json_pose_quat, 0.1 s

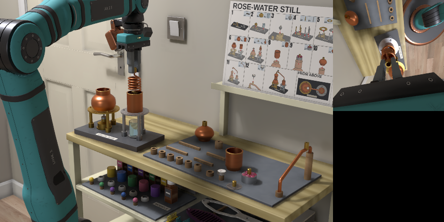R 424 180 260, 0 0 -100, -98 -20 0, 16. Camera -443 -1133 598, 58 76 -29, 80 -61 0
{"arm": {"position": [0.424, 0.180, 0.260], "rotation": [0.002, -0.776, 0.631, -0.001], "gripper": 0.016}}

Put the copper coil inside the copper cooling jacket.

{"arm": {"position": [0.425, 0.179, 0.254], "rotation": [-0.001, -0.774, 0.633, 0.002], "gripper": 0.008}}
